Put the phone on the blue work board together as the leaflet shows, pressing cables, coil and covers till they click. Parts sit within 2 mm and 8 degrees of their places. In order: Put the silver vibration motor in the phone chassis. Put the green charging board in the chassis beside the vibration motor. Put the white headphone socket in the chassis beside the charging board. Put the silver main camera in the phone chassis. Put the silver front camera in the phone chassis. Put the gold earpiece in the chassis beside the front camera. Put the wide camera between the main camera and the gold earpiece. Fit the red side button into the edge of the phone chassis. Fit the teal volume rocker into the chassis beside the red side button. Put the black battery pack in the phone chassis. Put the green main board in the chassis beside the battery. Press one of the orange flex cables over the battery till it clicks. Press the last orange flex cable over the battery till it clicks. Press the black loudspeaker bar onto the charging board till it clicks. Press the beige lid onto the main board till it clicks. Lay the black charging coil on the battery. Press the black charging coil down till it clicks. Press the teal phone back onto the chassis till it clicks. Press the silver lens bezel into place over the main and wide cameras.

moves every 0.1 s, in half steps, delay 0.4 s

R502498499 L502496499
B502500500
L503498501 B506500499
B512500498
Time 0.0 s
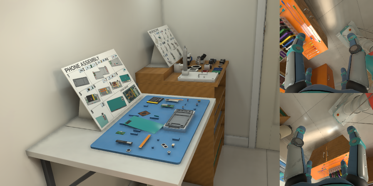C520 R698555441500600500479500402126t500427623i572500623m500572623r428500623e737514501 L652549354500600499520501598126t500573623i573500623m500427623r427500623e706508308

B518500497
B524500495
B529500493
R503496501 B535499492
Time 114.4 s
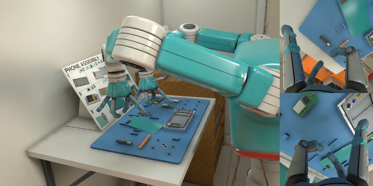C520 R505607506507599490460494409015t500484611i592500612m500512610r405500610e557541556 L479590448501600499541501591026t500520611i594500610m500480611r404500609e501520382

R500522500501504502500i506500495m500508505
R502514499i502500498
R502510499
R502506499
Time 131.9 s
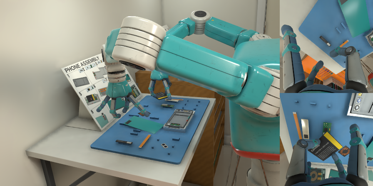C520 R518602529500600500413500450047t500470623i578500621m500531623r424500622e574528571 L479590448501600499541501591026t500520611i594500610m500480611r404500609e501520382

R515496457500438500500
R516498456500440500500
R515498454500440500500
R513498455500438500500
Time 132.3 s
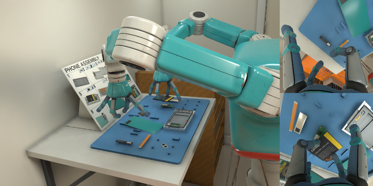C520 R521602519500600500444500417047t500470623i578500621m500531623r424500622e571529569 L479591448501600499541501591026t500520611i594500610m500480611r404500609e501521382

R515498457500440500500e482504481
R516500456500440500500e483500478
R515500457500440500500e482502476
R515500457500440500500
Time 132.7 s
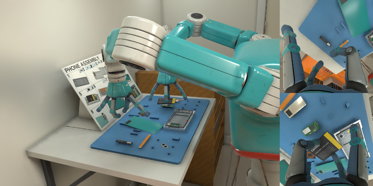C520 R524602510500600500487500401047t500470623i578500621m500531623r424500622e568530565 L479590448501600499541501591026t500520611i594500610m500480611r404500609e501520382

R515500457500438500500
R515502457500438500500
R515504457500440500500
R515504457500440500500e481506472
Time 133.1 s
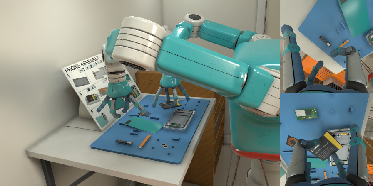C520 R527602500500600500532500405047t500470623i578500621m500531623r424500622e564531561 L479591448501600499541501591026t500520611i594500610m500480611r404500609e501521382

R514506460500444500500
R513508465500452500500
R510510475500466500500
R506510484498478501500
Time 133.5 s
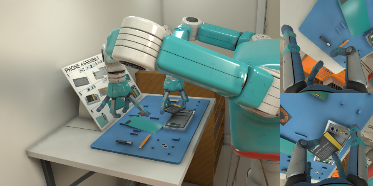C520 R530604491500600501570500429047t500470623i578500621m500531623r424500622e560533556 L479590448501600499541501591026t500520611i594500610m500480611r404500609e501521382

R505510489498488501500
R502510496
R502506499
R502504499500500500500
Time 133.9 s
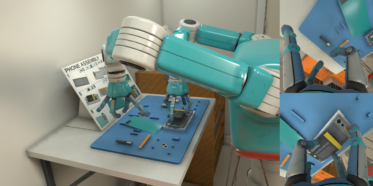C520 R532606484500600501589501455047t500470623i578500621m500531623r424500622e556535550 L479591448501600499541501591026t500520611i594500610m500480611r404500609e501520382

hold
hold
hold
R502500499
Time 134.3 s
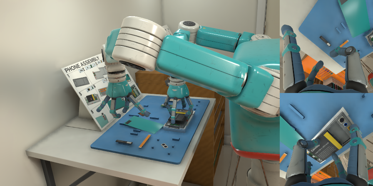C520 R532608483499600500591501458047t500470623i578500621m500531623r424500622e555537550 L479591448501600499541501591026t500520611i594500610m500480611r404500609e501520382

R502504499
R502504499
R502502499
hold
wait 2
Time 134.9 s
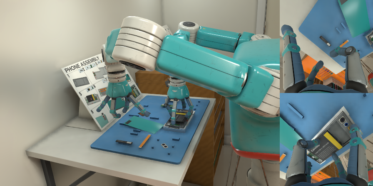C520 R532609483500600500591500458047t500470623i578500621m500531623r424500622e555538550 L479590448501600499541501591026t500520611i594500610m500480611r404500609e501520382

R503498501
R503500501
hold
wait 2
R502494499
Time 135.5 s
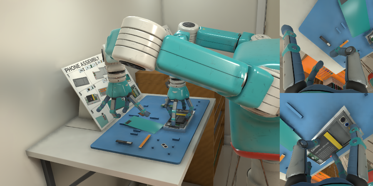C520 R532610483500600500591500458047t500470623i578500621m500531623r424500622e555538550 L479590448501600499541501591026t500520611i594500610m500480611r404500609e501520382

hold
R502494499502500499500
hold
hold
hold
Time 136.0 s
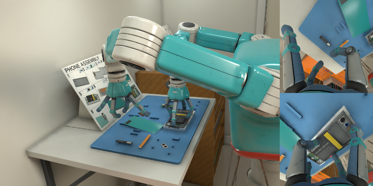C520 R532610483500600500591500458047t500470623i578500621m500531623r424500622e555538550 L479590448501600499541501591026t500520611i594500610m500480611r404500609e501520382

R500500500
hold
R502502499
hold
hold
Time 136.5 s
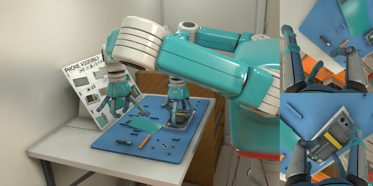C520 R532610483500600501591500458047t500470623i578500621m500531623r424500622e555538549 L479590448501600499541501591026t500520611i594500610m500480611r404500609e501520382

hold
Rt500507498i501500499m500490497r499500499
Rt500502499i508500495m500495498r491500495
Rt500497500i511500493m500501500r484500490
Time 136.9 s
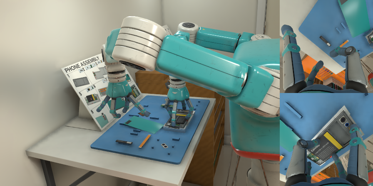C520 R532611483500600501591500458047t500470623i578500621m500531623r424500622e555539549 L479590448501600499541501591026t500520611i594500610m500480611r404500609e501520382

Rt500496500i515500490m500504500
Rt500495500r489500492
Rt500497500i508500493r492500494
Ri504500496
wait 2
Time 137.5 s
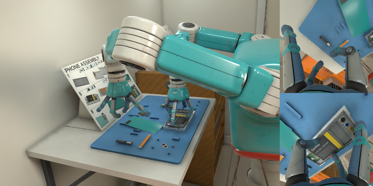C520 R532611483500600501591500458051t500467623i590500614m500532623r410500614e555539549 L479590448501600499541501591026t500520611i594500610m500480611r404500609e501520382

R501488502500502500500t500508500m500492500
R500478507500508500500t500511500m500488500
R499478520500522500500t500511500m500488500
R497482535500536500500t500511500m500489500e519484528
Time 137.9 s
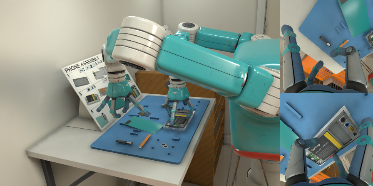C520 R532611483500600501591500458056t500465623i596500609m500534623r404500608e555539549 L479590448501600499541501591026t500520611i594500610m500480611r404500609e501520382

R494486549500550500500t500508498i499500501m500488496r501500501e524484537
R493488558500562500500t500502500i501500500m500497500r500500499e529482541
R491492563500566500500t500505498i500500501m500492497r501500500e530490542
R491492563501568502500t500514494i497500503m500481490r502500502e531490539
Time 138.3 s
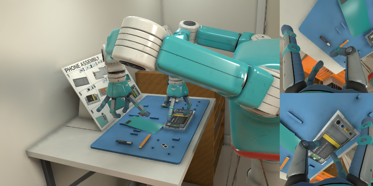C520 R531607488500600501583500444032t500477623i596500608m500523623r404500609e557536553 L479590448501600499541501591026t500520611i594500610m500480611r404500609e501520382

R491496563501568502500t500502499i499500501m500497499r498500499
R491496563500566500500t500508496i498500502m500488494r499500499
R491500563500566500500t500492504i502500498m500512506r497500497
R491502563500566500500t500494504m500510505r497500497
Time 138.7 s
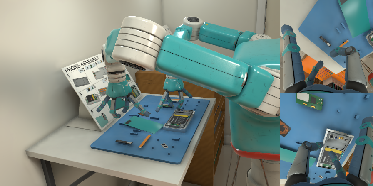C520 R529606500500600500553500415020t500482622i597500608m500516621r406500611e562534560 L479591448501600499541501591026t500520611i594500610m500480611r404500609e501520382

R492504560500564500500r497500497
R493504558500562500500i503500497r498500498e524498522
R493508548500552500500e521494517
R495512537500538500500e513502513
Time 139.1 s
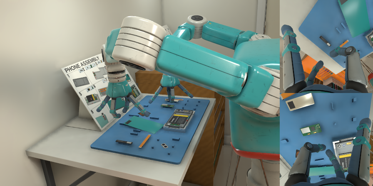C520 R527606513500600500506500400009t500487620i594500610m500509619r407500611e569533568 L479590448501600499541501591026t500520611i594500610m500480611r404500609e501520382

R499516520500520500500r498500498
R500518507500508500500r496500496
R500514500
R502508499
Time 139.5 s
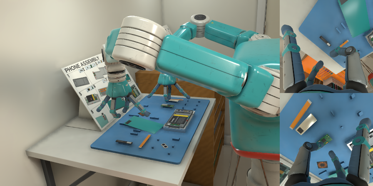C520 R525608525500600500465500406023t500482623i594500610m500518623r408500612e574533574 L479590448501600499541501591026t500520611i594500610m500480611r404500609e501520382

R502504499
hold
hold
R502498499
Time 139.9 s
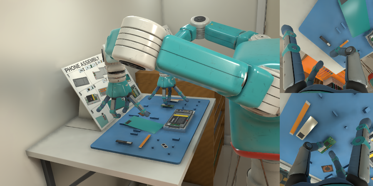C520 R525612527500600500459500409023t500482623i594500610m500518623r408500612e574535575 L479591448501600499541501591026t500520611i594500610m500480611r404500609e501520382

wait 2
R502500499
R502504499
R502506499
R502506499
R502504499
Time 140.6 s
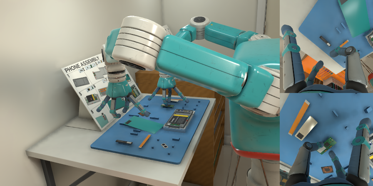C520 R525612527500600500459500409023t500482623i594500610m500518623r408500612e574535575 L479590448501600499541501591026t500520611i594500610m500480611r404500609e501520382

R503502501
hold
R500498500
hold
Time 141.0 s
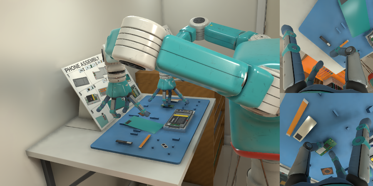C520 R525614527500600500459500409023t500482623i594500610m500518623r408500612e574536575 L479590448501600499541501591026t500520611i594500610m500480611r404500609e501520382

R502498499
hold
hold
Rt500506500i502500498m500496501
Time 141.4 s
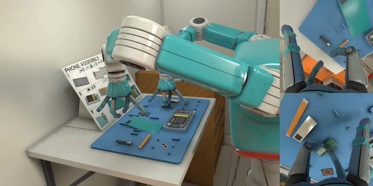C520 R525615527500600500459500409023t500482623i594500610m500518623r408500612e574537575 L479590448501600499541501591026t500520611i594500610m500480611r404500609e501520382

hold
Rt500506500m500495500
Rt500502498m500495497
Rt500505496i500500499m500490494r498500498
Rt500509496i498500502m500488495r501500500
Rt500508497i496500503m500490496r503500502
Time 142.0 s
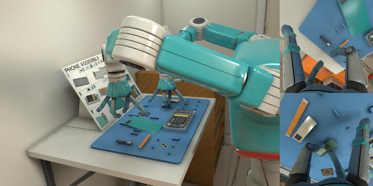C520 R525615527500600500459500409018t500485624i594500611m500517624r408500612e574536575 L479590448501600499541501591026t500520611i594500610m500480611r404500609e501520382

Ri495500503r504500503
Ri495500503m500490495r503500502
Ri494500504
Ri494500503
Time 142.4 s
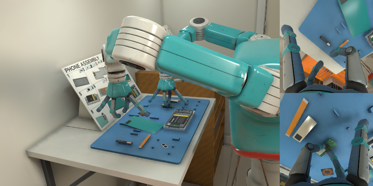C520 R525615527500600500459500409012t500488622i591500613m500513622r410500614e574537575 L479590448501600499541501591026t500520611i594500610m500480611r404500609e501520382

Ri494500503r499500499
R502496499i494500503
Ri495500503
hold
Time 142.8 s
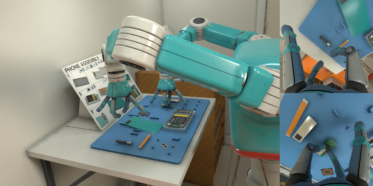C520 R525615527500600500459500409011t500488623i585500617m500513623r417500619e574536575 L479590448501600499541501591026t500520611i594500610m500480611r404500609e501520382

Ri496500502
hold
hold
Rt500498503i520500487m500504504r484500488
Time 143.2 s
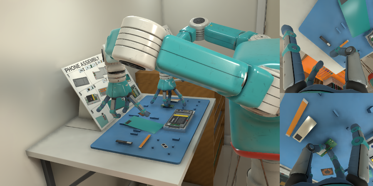C520 R525614527500600500459500409010t500489622i578500621m500512622r419500620e574536575 L479591448501600499541501591026t500520611i594500610m500480611r404500609e501520382

Rt500499503m500503504
Rt500500503m500502504
Rt500502502m500499502
Rt500503501m500498502
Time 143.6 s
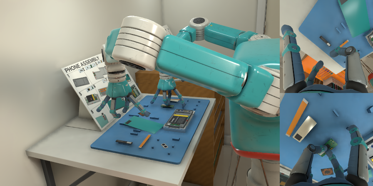C520 R525614527500600500459500409000t500494620i576500622m500505619r419500620e574536575 L479590448501600499541501591026t500520611i594500610m500480611r404500609e501520382

Rt500503500m500497501
Rt500506497m500493496
Rt500516489i497500503m500477483r502500502
Rt500526479i495500504m500465467r505500504
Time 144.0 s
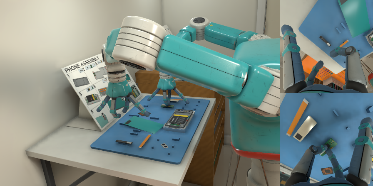C520 R525614527500600500459500409000t500494623i595500609m500506623r404500609e574536575 L479590448501600499541501591026t500520611i594500610m500480611r404500609e501520382

Rt500529473m500461457r507500506
Ri495500504
Rt500527475i495500504m500461458r505500504
Ri495500504r505500504
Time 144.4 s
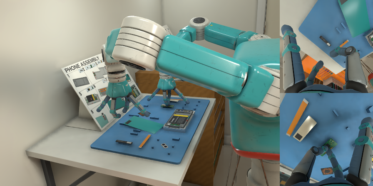C520 R525614527500600500459500409000t500498622i594500610m500505623r405500610e574536575 L479591448501600499541501591026t500520611i594500610m500480611r404500609e501520382

Ri494500504r505500503
Ri495500503
Rt500526477i497500502m500461459
R503496501t500516486i503500498m500471474r497500498
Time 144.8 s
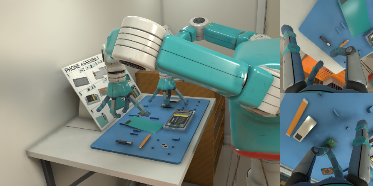C520 R525614527500600500459500409000t500499621i589500614m500505623r411500615e574536575 L479590448501600499541501591026t500520611i594500610m500480611r404500609e501520382

R503490501t500496498i509500494m500495493r491500494
R500486500t500482502i511500491m500512500r490500492
R501484497t500482502i509500492m500515501r492500493
R502488499t500486502i506500495r495500495
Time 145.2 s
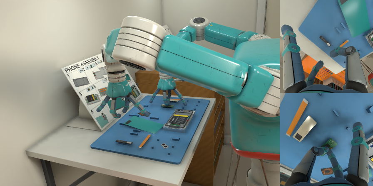C520 R525614527500600500459500409000t500499621i584500618m500506623r415500617e574536575 L479590448501600499541501591026t500520611i594500610m500480611r404500609e501520382

R502492499t500494501
Rt500499500m500503501r498500499
R502496499
Rt500501500
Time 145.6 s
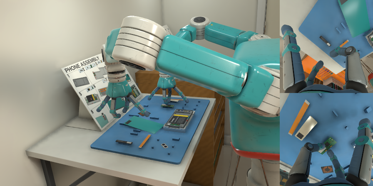C520 R525612527500600500459500409017t500483623i594500610m500514622r406500610e574535575 L479590448501600499541501591026t500520611i594500610m500480611r404500609e501520382

Rm500499500
Rt500501500
R500500500503502501500
R500502500
